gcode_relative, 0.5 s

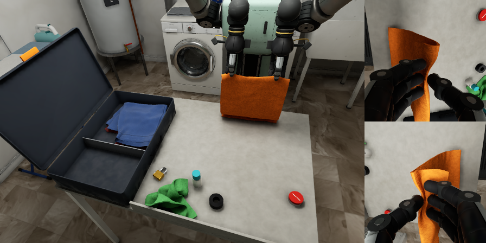R 443 -32 316, 23 -1 -97, -97 -3 -23, 5, tips 0 -11 146, 23 7 146, 0 11 147, -23 7 147. L 439 142 317, 23 2 -97, 97 2 23, 4, tips 0 12 145, 23 -8 147, 0 -10 147, -23 -8 146. Base. Camera 1267 105 853, -64 -31 -70, -34 93 -10

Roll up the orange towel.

T1 G91 G1 X39.0 Y0.6 Z-30.6 A-0.1 B-1.7 C0.0 S0.0
T2 G91 G1 X38.3 Y0.0 Z-30.5 A-0.2 B-1.9 C0.0 S0.0
